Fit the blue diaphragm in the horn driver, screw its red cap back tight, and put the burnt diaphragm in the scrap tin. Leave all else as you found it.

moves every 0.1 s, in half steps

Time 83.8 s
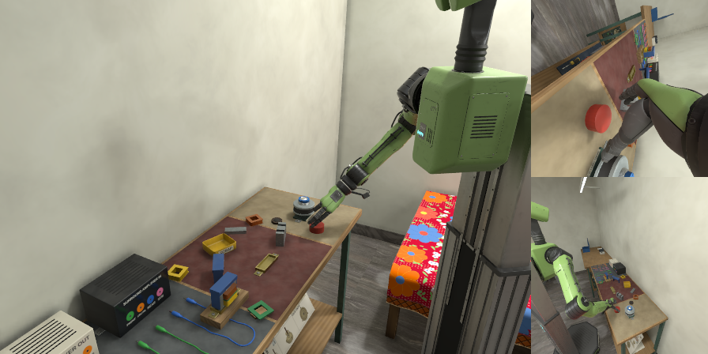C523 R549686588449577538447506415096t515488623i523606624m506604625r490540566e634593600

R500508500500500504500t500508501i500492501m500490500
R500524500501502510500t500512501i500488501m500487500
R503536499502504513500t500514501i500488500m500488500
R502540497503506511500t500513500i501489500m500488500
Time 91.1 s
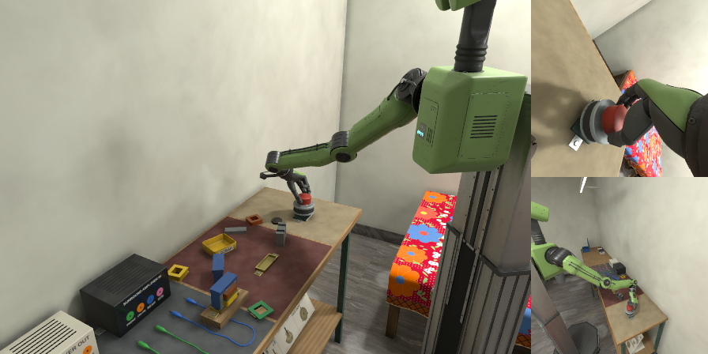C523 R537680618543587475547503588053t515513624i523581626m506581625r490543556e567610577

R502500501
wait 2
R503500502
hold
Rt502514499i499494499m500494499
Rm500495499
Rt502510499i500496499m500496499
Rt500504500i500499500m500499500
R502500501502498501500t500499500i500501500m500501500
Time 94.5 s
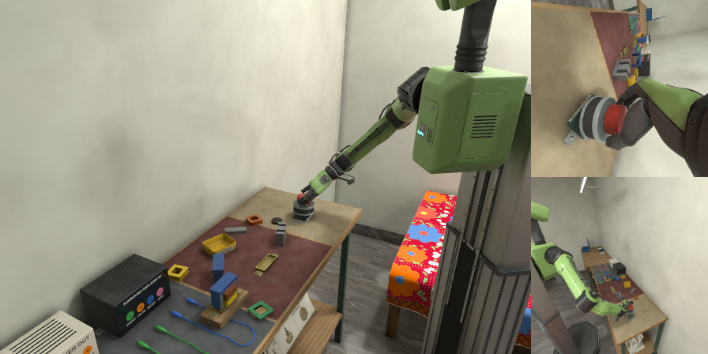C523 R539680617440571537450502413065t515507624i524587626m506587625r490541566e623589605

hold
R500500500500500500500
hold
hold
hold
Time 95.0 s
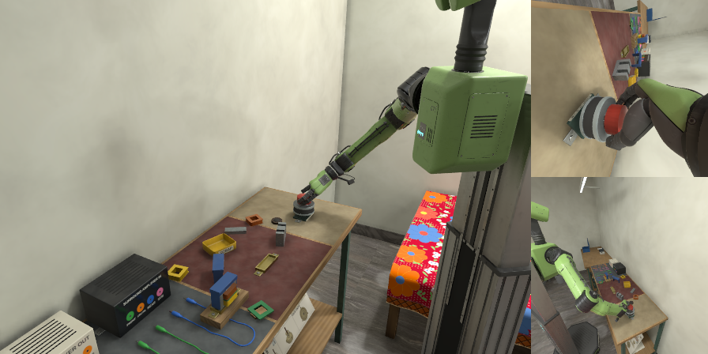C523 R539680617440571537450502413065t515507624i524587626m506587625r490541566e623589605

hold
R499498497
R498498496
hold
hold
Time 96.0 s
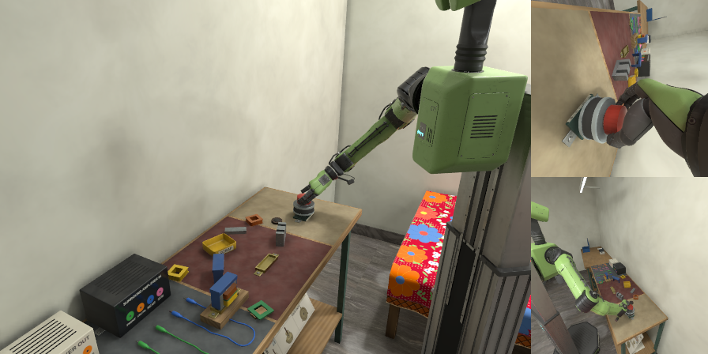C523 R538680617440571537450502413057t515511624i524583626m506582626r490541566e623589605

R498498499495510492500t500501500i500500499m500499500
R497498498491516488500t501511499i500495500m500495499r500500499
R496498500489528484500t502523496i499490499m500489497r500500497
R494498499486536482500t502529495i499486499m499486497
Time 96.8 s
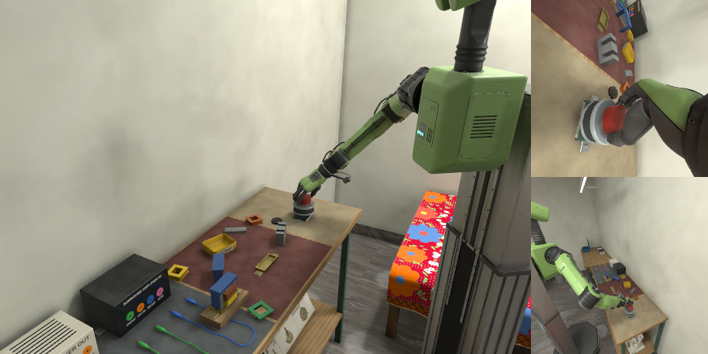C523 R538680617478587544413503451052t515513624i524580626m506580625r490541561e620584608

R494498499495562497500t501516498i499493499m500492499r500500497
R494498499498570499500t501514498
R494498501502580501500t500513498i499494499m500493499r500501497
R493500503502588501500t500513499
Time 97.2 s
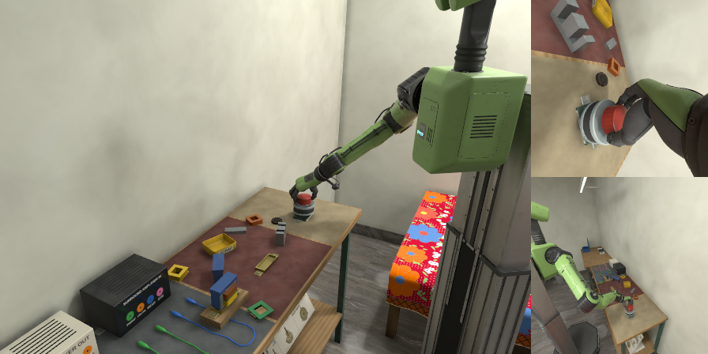C523 R537680617504588548400502505053t516513624i524580625m506580625r490541557e621593604

R493500503500592500500t500512499i499494500
R494498506497592501500t500513499r500501499
R496498507494592501500
R497498508493592503500
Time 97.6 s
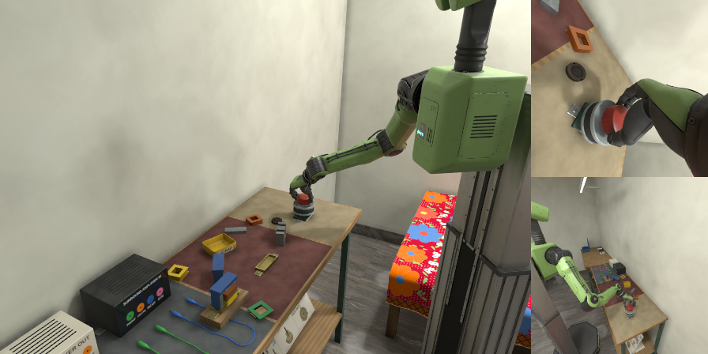C523 R537680617532590531427502568053t515513624i523580626m506581625r490542556e613611592

R499498509495592504500
R501498510498592503500
R501498510500592500500
R501500510500590496500
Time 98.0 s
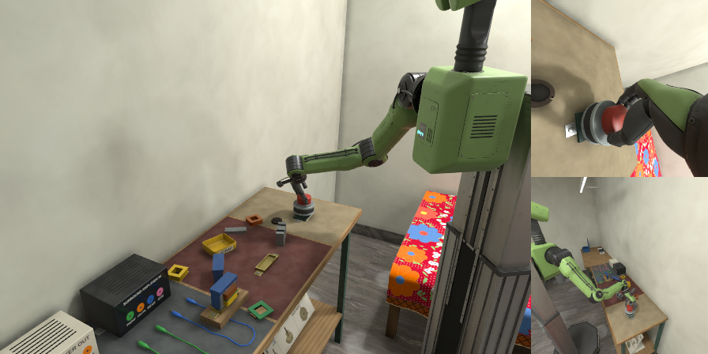C523 R537680618542591502488503599053t515513624i523580626m506580625r490543556e594618583

R502500508501584491500
R502500508499576490500
R503500507499562490500
R504500505498546492500
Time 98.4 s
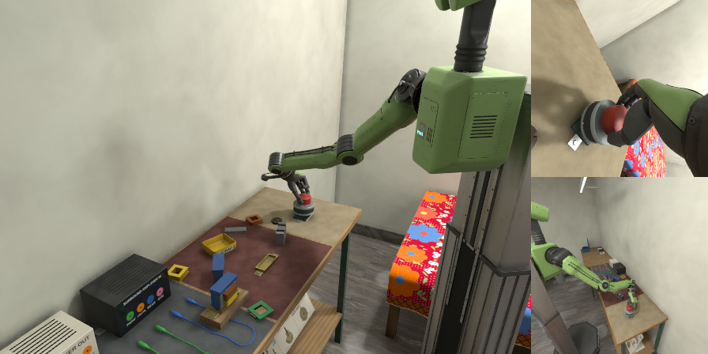C523 R537680618543588479540502591053t515512624i524580626m506580625r490543556e573613577

R503500502498524496500
hold
R503498499500502500500
hold
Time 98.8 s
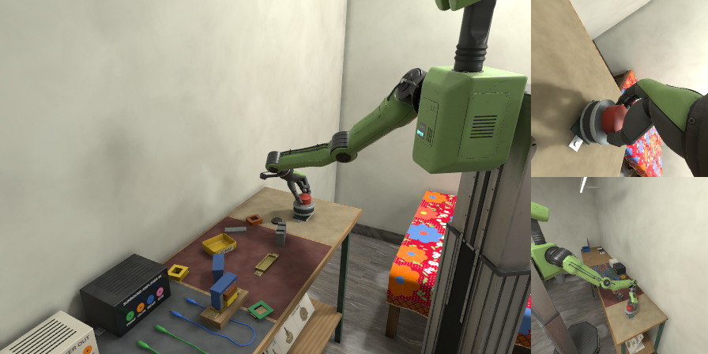C523 R537680618542587475547503588053t516512625i524580626m506580625r490543556e567610577

hold
R503500499500498500500t500510499i500496499m500495499
R503500499500496500500t500503500i500499500m500498500
R501500498502488501500t500499500i500501500m500501500
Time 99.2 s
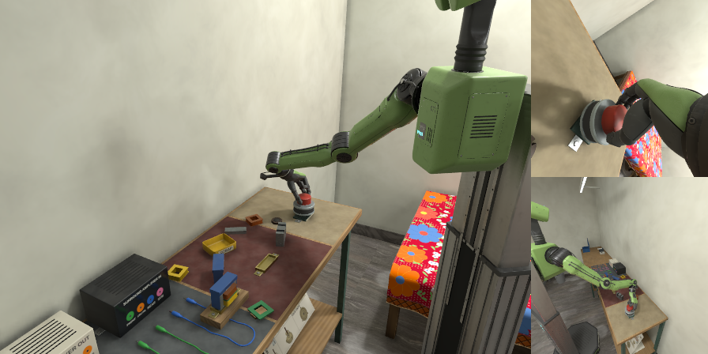C523 R537680618543587476545503589054t516512625i524581626m506581625r490543556e568611577

R501500498502476504500t500498500i500502500m500502500
R499498497503460507500t499497500i500503500m500504500
R500498496502444508500t499496500i500504500m500505500
R501500494501428510500t499496500i500504500r500499504
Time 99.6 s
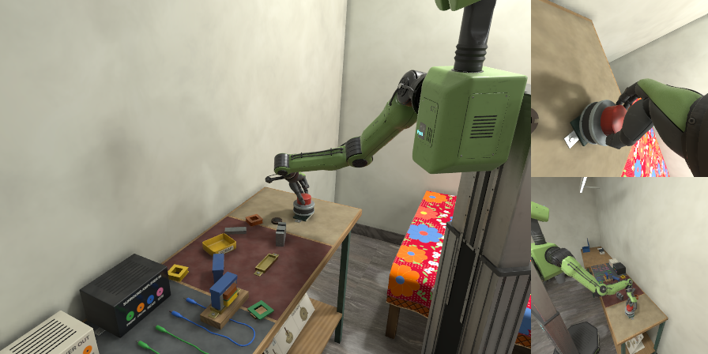C523 R537680618544590493511502599062t516508625i524585626m506585625r490543556e581616579

R501500491499416509500t499498500r500499505
R499498490498410503500m500501500r500499505
R499500490500408500500r500499506
R499502490502408497500r500499505
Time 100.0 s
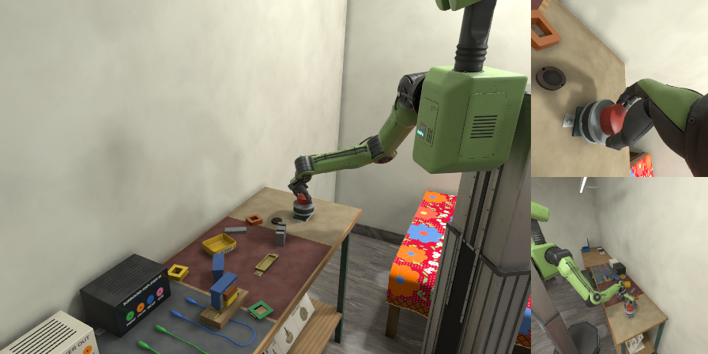C523 R538680617537590522445502584065t515506625i524586626m506586625r490541563e603616586

R501502491503410495500r500499504
R503502492505410496500
R504502493507410497500
R506502494504416498500
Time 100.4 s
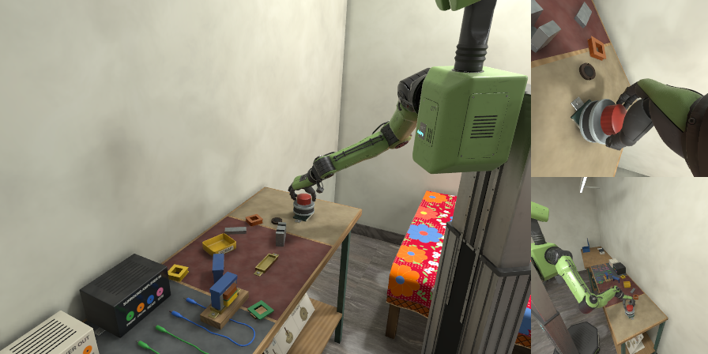C523 R537679617517587546405503530065t515506625i524586626m506587625r490540566e617605596

R507502497500422500500
R506502499497424501500
R507502500496424500500
R506502501498428499500
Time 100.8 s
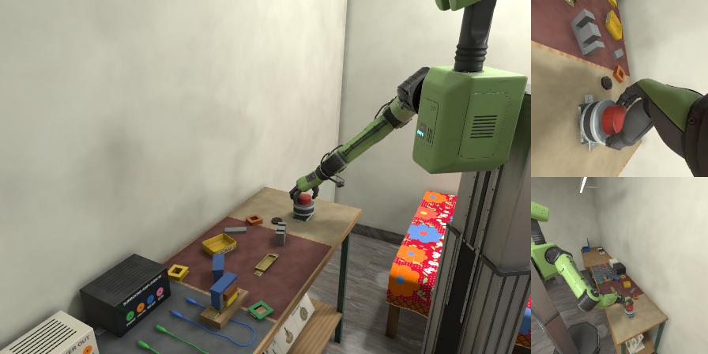C523 R538680617490588547404503473065t515506625i524586626m506587625r490540566e621589606

R504500500502432501500
R504500500506438506500
R506500499511444509500
R507502500515448514500
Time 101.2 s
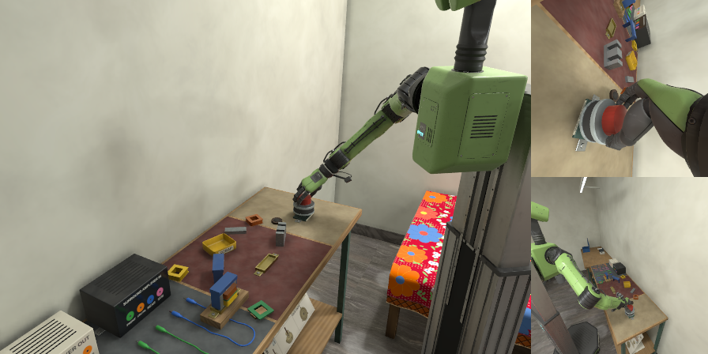C523 R538680617465584542426503433065t515506625i524586626m506587625r490540566e620584608

R509502501517450518500
R506502501517456522500
R504502500514464523500
R503500499509480515500
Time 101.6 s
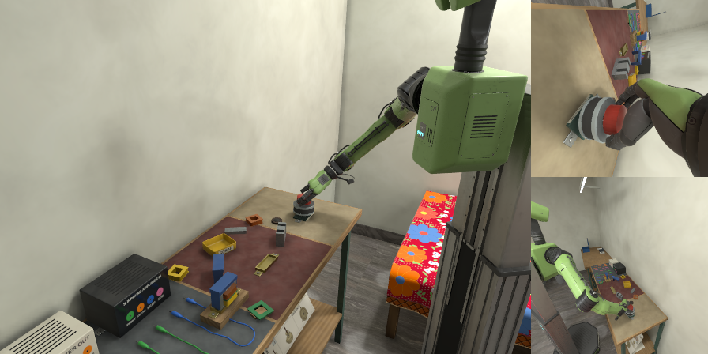C523 R538680617441572537449502414065t515506625i524586626m506587625r490540566e622589606

hold
hold
Rt500504500i500496500m500496500
Rm500495500
Rt500504500i500495500m500495500
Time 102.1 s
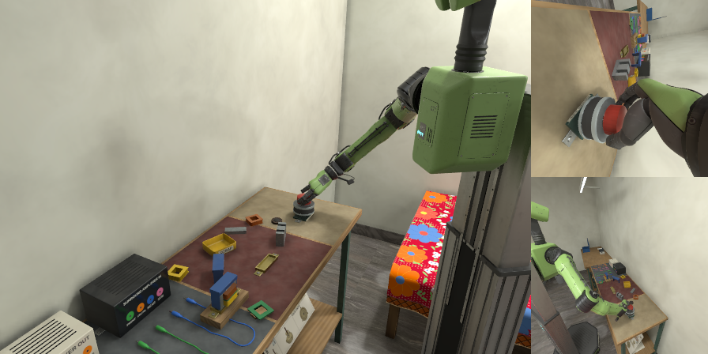C523 R538680617440571537450502413060t515509625i524584626m506584625r490540566e623589605

R501500498499502497500t500504500i500495500m500495500
R498498499495510492500t500504500
R497498501491518488500t500499500i499500500m500499500
R496498500489528484500t501511499i499495499m500495499r500500499
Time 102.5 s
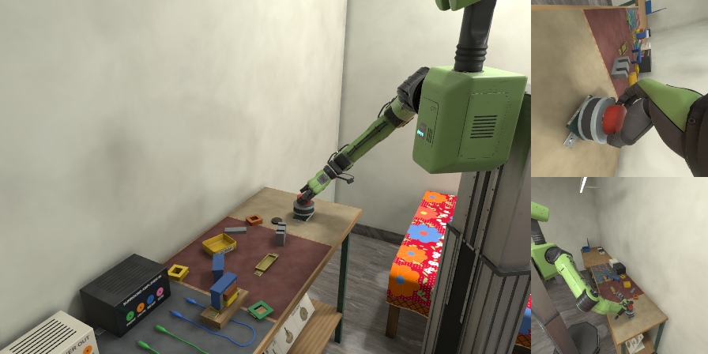C523 R538680617446575538444502417055t515511625i524581626m506581626r490540566e622588606

R496498500486536482500t502522497i499489499m500490498r500500497
R494498499484542483500t502529495i499486498m500486496
R495498497485548486500t502524496i499487499m500488497r500500497
R495498497487552490500t502522496m500488497r500500497
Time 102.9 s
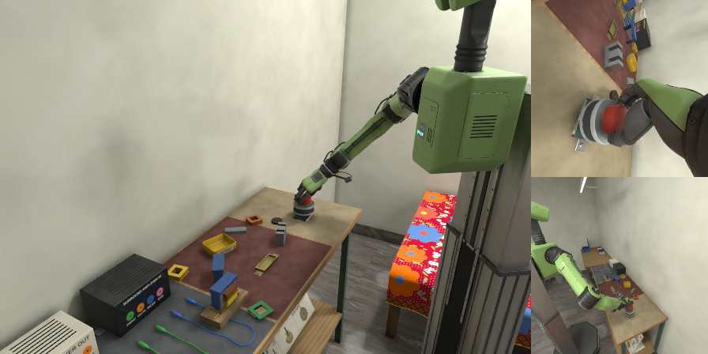C523 R538680617469585542422502438052t514513624i524580625m506580625r490540563e620584608

R494498499490556494500t502519497i499489499m500490498
R494498499495564497500t502517498i499490499m500491499r500500497
R495498497498570499500t502515498i499491499m499492499r500501497
R496498500502580501500t501514498i499492499m499493499
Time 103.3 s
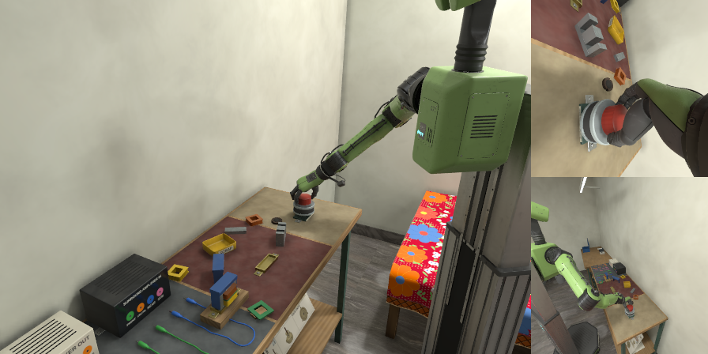C523 R537680617493588547402503481052t515512624i524580626m506579625r490540559e621589606

R493498500503588499500t501513499i500493499r500501498
R494498501500592500500t501512499m500494499r500501498
R493498503497592501500
R494496506494592501500t501511499r500501499
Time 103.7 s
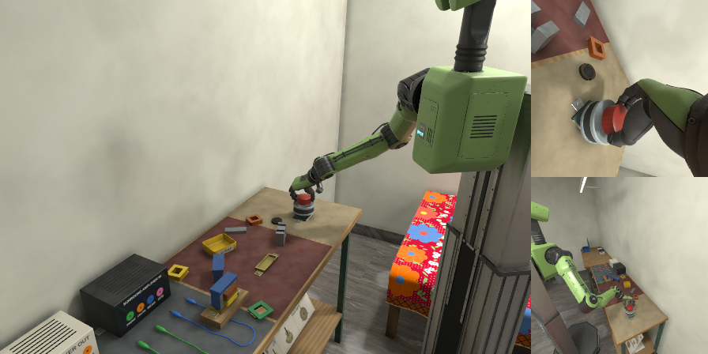C523 R537680617524589540412502547053t515512624i524580625m506580625r490542556e616608594

R496496507495592504500r499501499
R497496508497592505500
R500498507498592503500
R500498507500592500500
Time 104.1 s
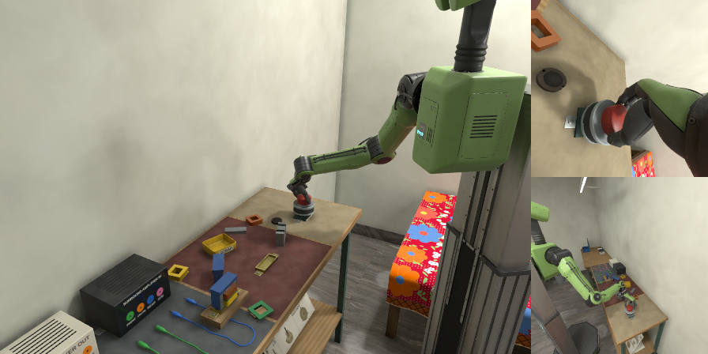C523 R537680617540591513463503593053t515512624i524580625m506580625r489543556e600617585

R499498509502592497500
R499498509501584491500
R500498507499576490500
R500500507499562490500
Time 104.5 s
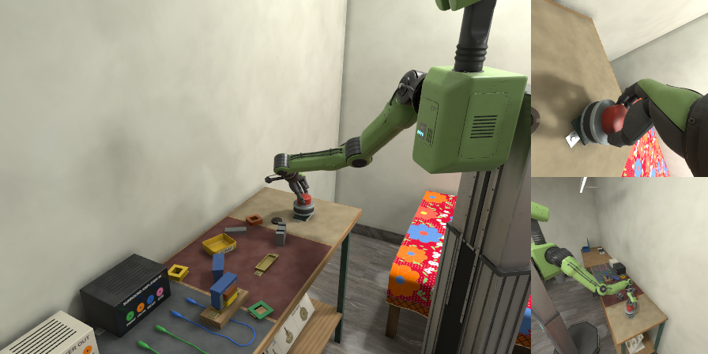C523 R537680618544589486526503597053t514512624i524580625m506580625r489543556e578616578

R501498506498548492500
R502498504498526496500
R501498503500508500500
hold
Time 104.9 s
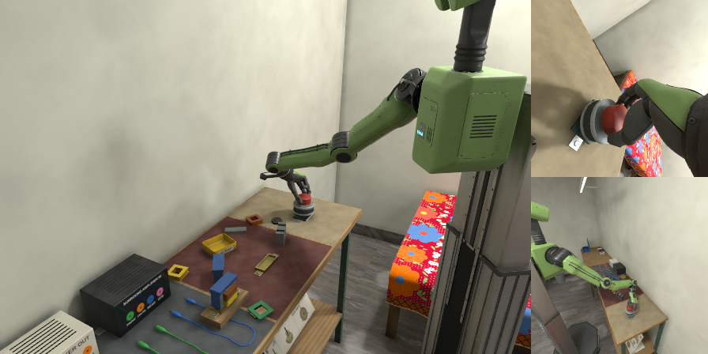C523 R537680618543587475547502588053t515512624i525580625m506580625r489543556e567611576

R502498501500500500500
Rt502512499i498492499m500493499
hold
Rt501509499i499494499m500495499
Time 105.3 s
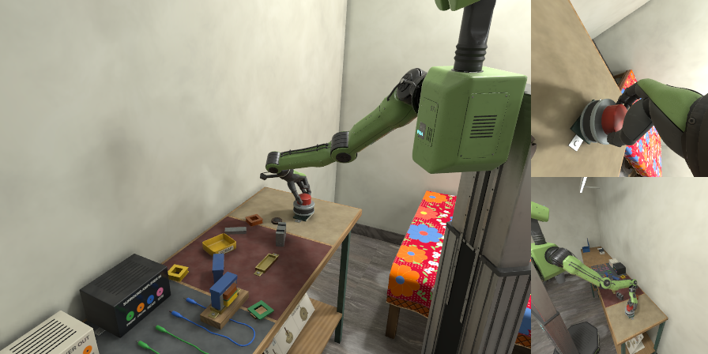C523 R537680618543587475547502588053t515513624i524581625m506580626r489543556e567611576

Rt500503500i500498500m500498500
R501498503500496500500t500499500i501500500m500501500
R499498502502486501500t500497500i500502500m500502500
R500498500502476504500t500496500i500503500m500503500
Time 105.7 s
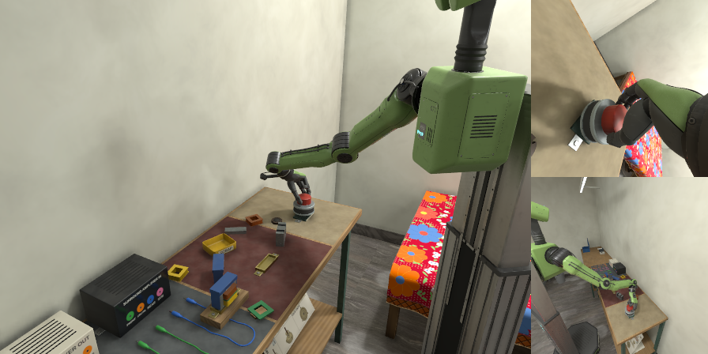C523 R537680618543587477543502590056t515511624i525582625m506582626r489543556e569612577

R501500498503460507500t500496500i500504500m500504500
R502500497502444508500t500496500i500504500m500505500r500498504
R501500494501428510500t500498500m500503500r500499505
R501500491499416509500i499501500r500500507
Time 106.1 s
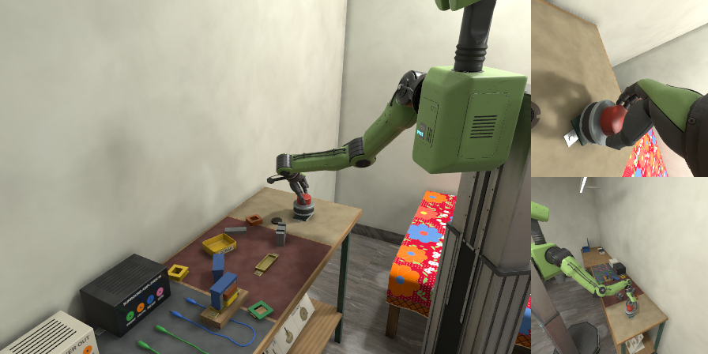C523 R537680618543590496504502600065t515507624i525586625m506587626r489541559e587617581

R501500491500410504500r501499506
R498500492500408500500r501499505
R499500490502408497500
R501502491504408493500
